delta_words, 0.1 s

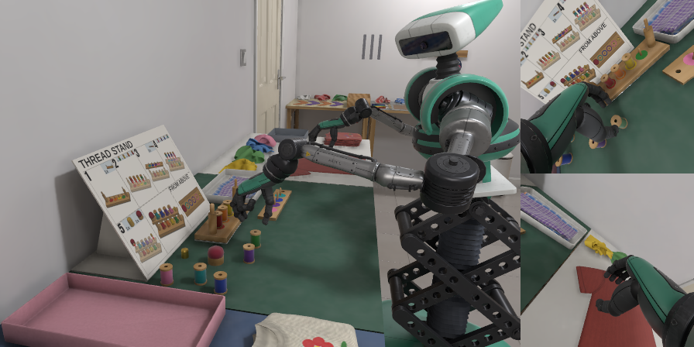R 241 383 1586, -26 96 7, -93 -27 26, 47, tips 14 16 124, 21 78 125, 4 78 125, -13 78 122, -28 80 110. L -12 419 967, -1 100 0, 92 0 -39, 45, tips 14 -17 125, 23 -77 125, 6 -77 125, -10 -40 66, -21 -39 60. Base. Camera 496, 0 30 95, 100 -1 0

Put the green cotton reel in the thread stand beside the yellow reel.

R right 0t500500500i500500500r500501500l500500500 L right 4 down 5 near 7 tipaway 0 open 1t500500500i500500500m500500500r500500499l500500500 B500500500
